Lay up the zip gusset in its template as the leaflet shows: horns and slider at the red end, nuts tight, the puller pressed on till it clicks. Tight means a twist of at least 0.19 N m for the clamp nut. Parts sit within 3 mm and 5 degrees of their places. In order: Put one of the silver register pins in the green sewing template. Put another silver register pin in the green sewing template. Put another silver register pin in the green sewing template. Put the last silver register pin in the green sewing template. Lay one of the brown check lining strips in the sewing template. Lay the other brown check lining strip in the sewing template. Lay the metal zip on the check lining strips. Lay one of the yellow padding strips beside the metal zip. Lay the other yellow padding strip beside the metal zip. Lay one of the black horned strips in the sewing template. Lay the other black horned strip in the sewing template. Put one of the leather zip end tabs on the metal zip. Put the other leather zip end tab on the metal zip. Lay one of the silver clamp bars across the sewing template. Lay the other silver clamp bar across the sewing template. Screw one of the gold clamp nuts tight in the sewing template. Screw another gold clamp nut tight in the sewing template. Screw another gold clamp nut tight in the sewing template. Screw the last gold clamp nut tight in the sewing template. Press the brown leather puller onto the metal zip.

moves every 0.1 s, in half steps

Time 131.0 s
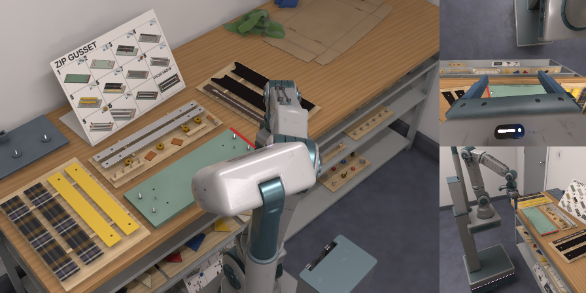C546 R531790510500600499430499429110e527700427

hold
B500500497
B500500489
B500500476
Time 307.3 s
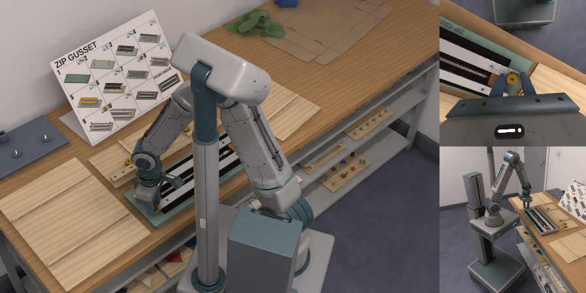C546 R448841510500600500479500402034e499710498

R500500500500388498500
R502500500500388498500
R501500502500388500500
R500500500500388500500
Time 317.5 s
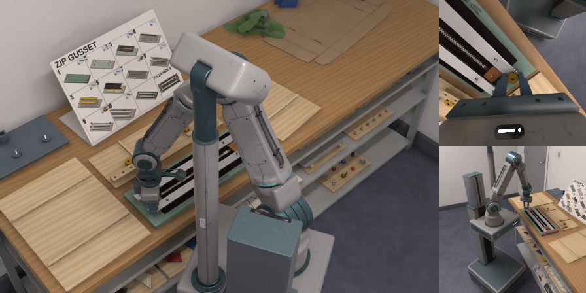C546 R448842510500600500505500400024e500711502

R502498499498612500500
R503498497498612501504
R501498496498612501500
R501498496498612501500
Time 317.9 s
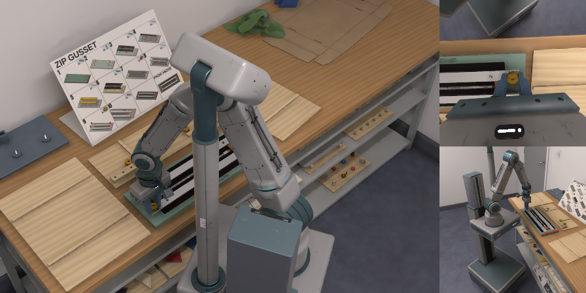C546 R448842511500600500428500431023e497710496

R501498494498612501500
R501498494498612501500
R501498494498610501500
R500498494498610501500
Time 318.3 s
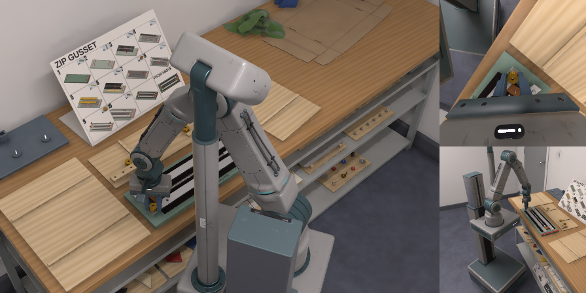C546 R448842511500600501400500509023e494710489

R500498494498612501500
R500498494498612501500e486500466
R500498494498612501500
R500498494500612502500
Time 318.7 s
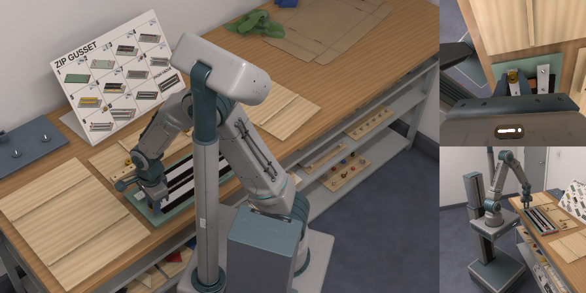C546 R448842511501600500441500581023e490710483

R498498493500612502500
R497498495500612502500
R499498496498606501500
R504500499500456498490
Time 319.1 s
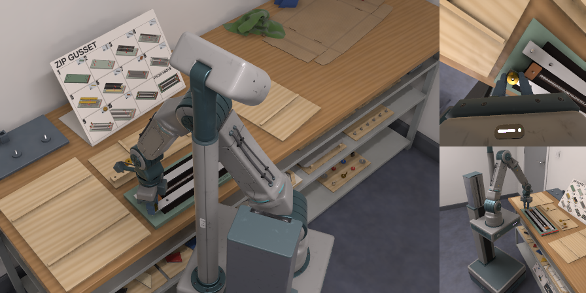C546 R448842511500600500516500599026e487711477

R504500499502412499490
R500500498500462500490
hold
hold
R500500500500500500500
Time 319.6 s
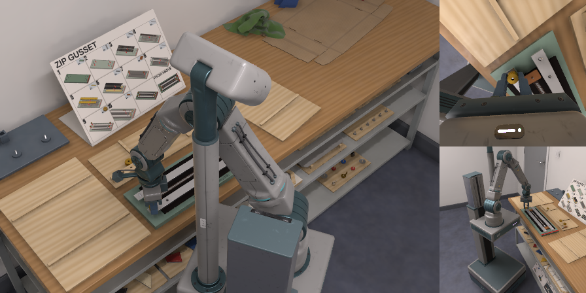C546 R448842511500600501481499598023e489711479

R500500500500500500504
hold
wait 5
R500500500500500500514
R500500500500500500509
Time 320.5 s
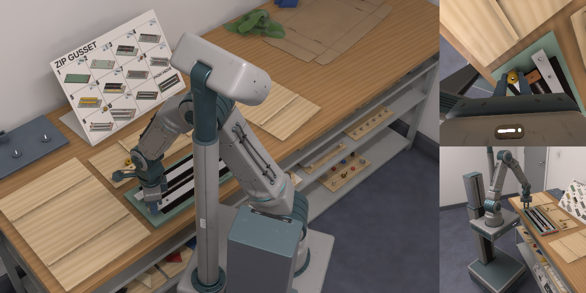C546 R448842511500600501481499598035e489711479

hold
hold
hold
hold
R500484500
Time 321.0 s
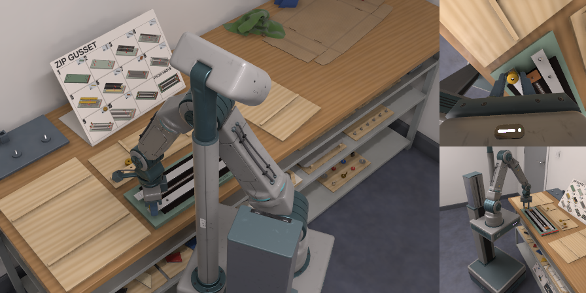C546 R448842511500600501481499598032e489711479

R501470502500498500500
R507470514500490500500
R512480534500480500500
R520492567500462500500
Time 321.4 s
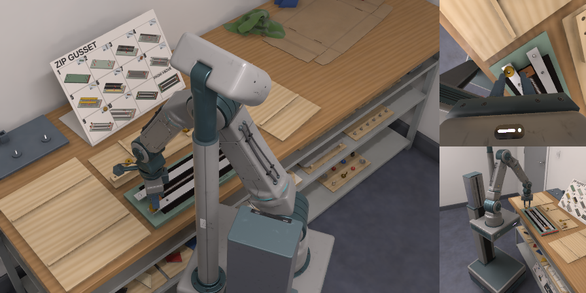C546 R450837515500600501474499597032e493708480

R530498594500444500500
R536500612500430498500
R537500616500422498500
R539500617500418500500
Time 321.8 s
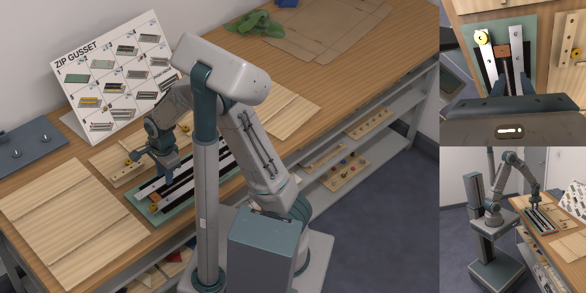C546 R456836537500600500431500572032e496711494

R539500617500418500500
R539498617500418498500
R537500616500418498500
R539500617500418500500
